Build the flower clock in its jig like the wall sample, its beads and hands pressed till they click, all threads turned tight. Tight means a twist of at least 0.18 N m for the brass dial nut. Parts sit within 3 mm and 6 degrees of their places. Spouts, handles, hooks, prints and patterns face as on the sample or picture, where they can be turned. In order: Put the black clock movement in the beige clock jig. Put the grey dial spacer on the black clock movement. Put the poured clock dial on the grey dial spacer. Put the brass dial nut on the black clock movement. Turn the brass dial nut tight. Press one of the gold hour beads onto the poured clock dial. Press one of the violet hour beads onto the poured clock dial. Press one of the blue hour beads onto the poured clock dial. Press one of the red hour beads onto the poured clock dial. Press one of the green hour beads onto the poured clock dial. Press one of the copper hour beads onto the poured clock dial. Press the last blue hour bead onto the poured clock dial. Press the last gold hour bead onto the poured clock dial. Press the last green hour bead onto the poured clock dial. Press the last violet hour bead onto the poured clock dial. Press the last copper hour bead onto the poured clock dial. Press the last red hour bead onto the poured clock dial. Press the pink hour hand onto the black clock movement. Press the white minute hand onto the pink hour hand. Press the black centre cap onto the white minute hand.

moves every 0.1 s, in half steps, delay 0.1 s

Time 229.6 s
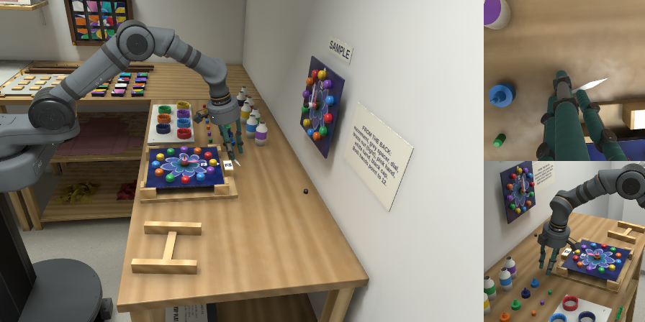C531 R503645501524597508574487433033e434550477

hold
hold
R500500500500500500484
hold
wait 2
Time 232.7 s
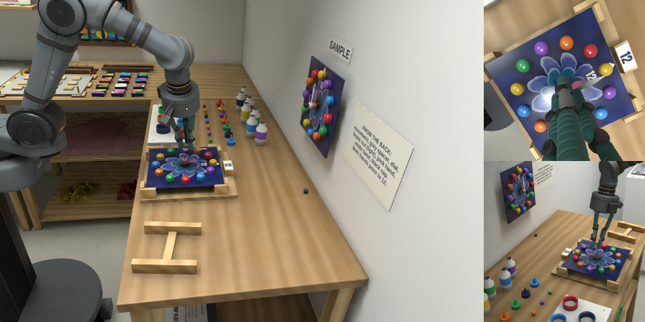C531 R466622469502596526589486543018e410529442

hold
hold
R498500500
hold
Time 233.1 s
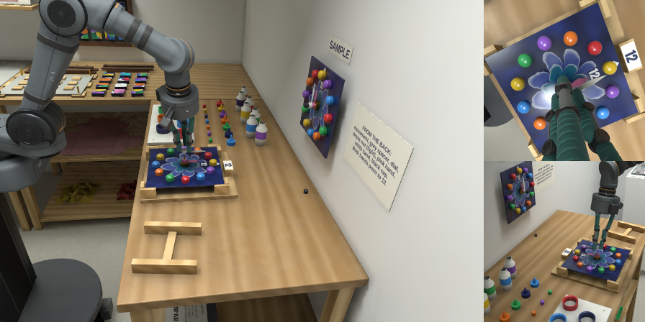C531 R465623468501597526588487545018e411529441

R500500500
R502502500
R500508500500502500500
R500514498500504500500
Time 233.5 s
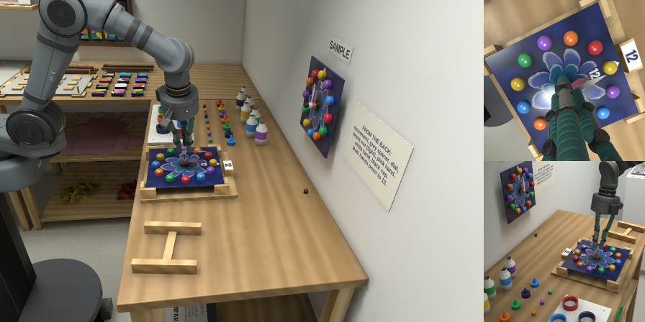C531 R465623468501597526588487545018e411529441

R500516498
R502516500
R500516500
R500518500
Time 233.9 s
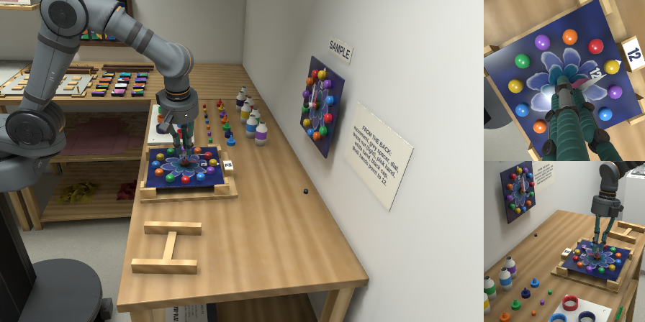C531 R465626468501597526589487543018e411530441

hold
hold
R500512502500502502500
R500506502
R500504504500502502500
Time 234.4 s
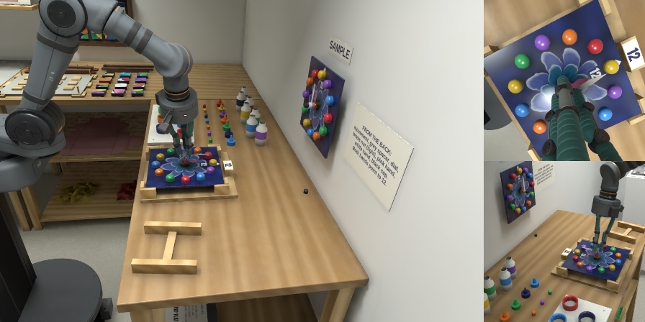C531 R465626468502597526589487543018e411530441

R500506504
R500512504
R500520502500500500500
R500522502
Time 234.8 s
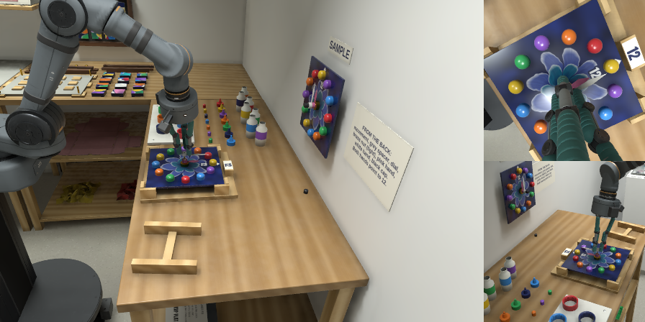C531 R465626468502597526590487542018e411530441

hold
hold
R500512504500502502500
R500506506
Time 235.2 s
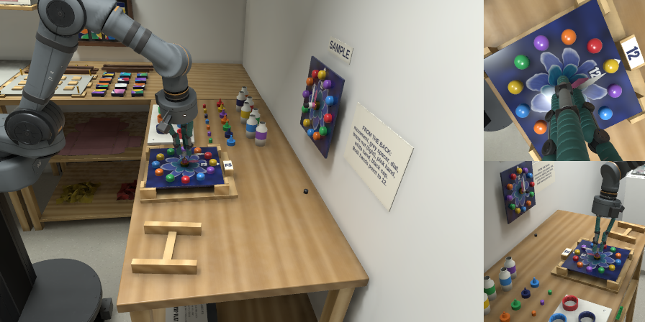C531 R465626468503597526590486542018e411530441

R498504506
R496504504
R496504502
R498504500
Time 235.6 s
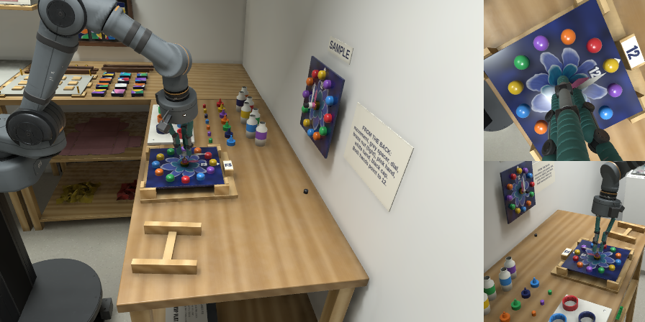C531 R465626468503597526590486541018e410529441

R500504500
hold
R502504500
R504504502
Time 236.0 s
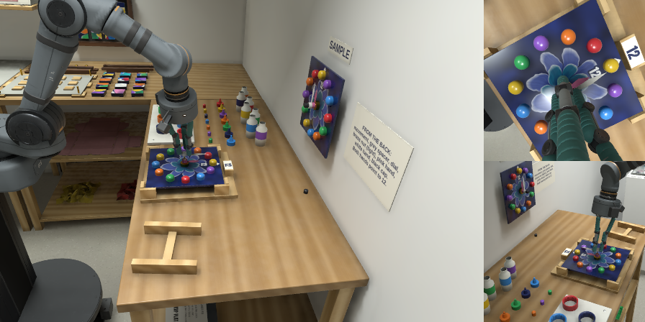C531 R465626468503597526590487541018e411529441

R504504504
R504504506
R500504506
R498504504
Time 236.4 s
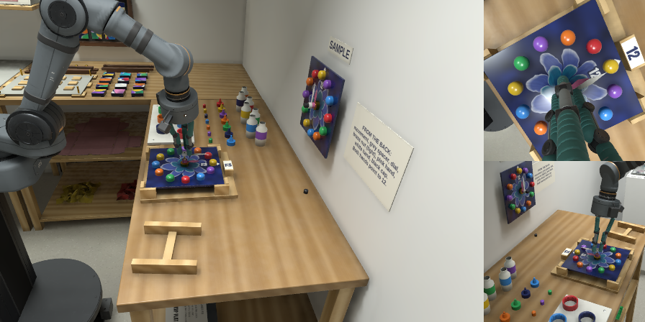C531 R465626468502597526590487541018e411530442

R498512502500500500500
R498518500
R500512500
hold
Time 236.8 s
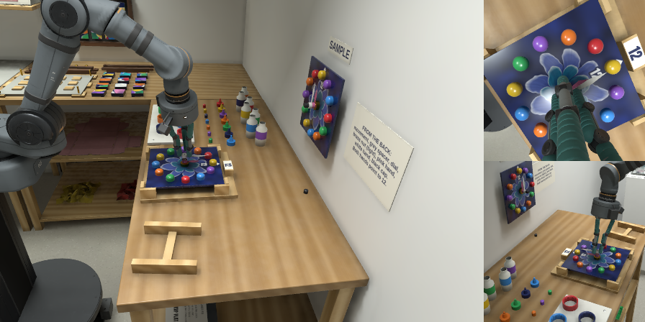C531 R465628468502597526590487541018e412530442

hold
hold
R500510500
R500518500
R500520500
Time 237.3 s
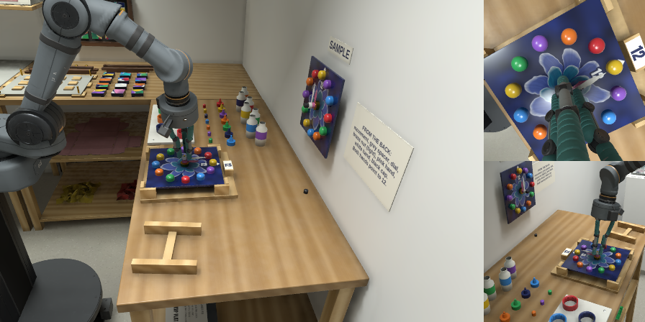C531 R465629468502597526590487541018e412530442

R500520500
R500524500
R500526500
R500528500
hold
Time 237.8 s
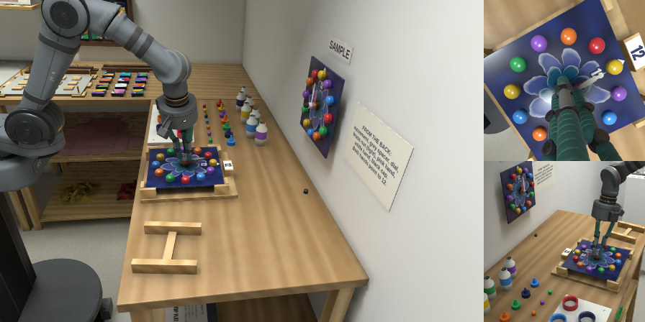C531 R465630468504597526590486540018e412530442

hold
R500518500
R500510500
R500500500
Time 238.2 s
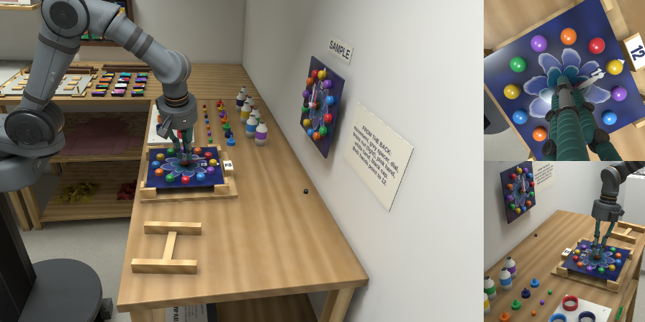C531 R465630468503597526591486540018e412530442

R500492500
R500490500
hold
hold
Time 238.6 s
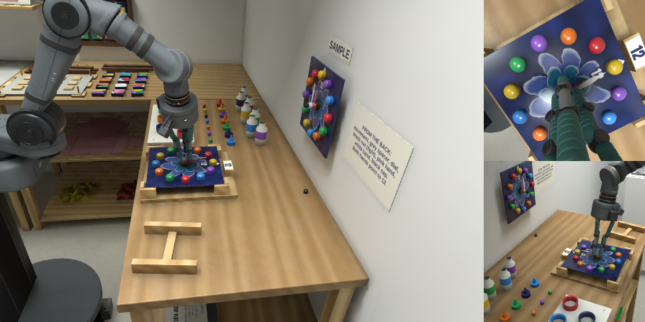C531 R465629468502597526591487540018e412530442

R500500500
R500504500500500500510
hold
hold
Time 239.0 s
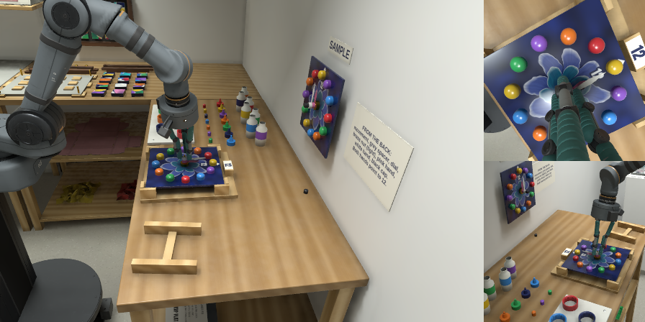C531 R465630468502597526591487540019e412530442

hold
R500498500
R500484500502504500500
R504468500504510498500
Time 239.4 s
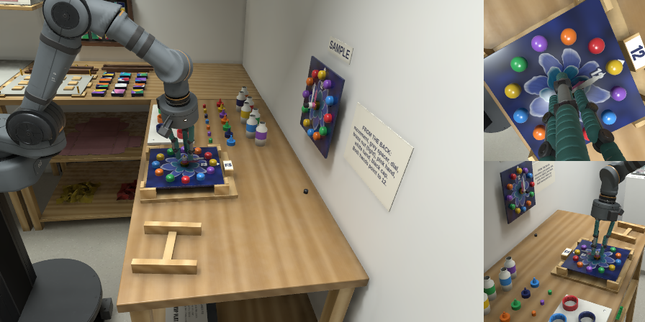C531 R465629468502597526591487540028e412530442

R524464497506518494500
R548468493508526494503
R575484487509532491500
R593500486511536491500
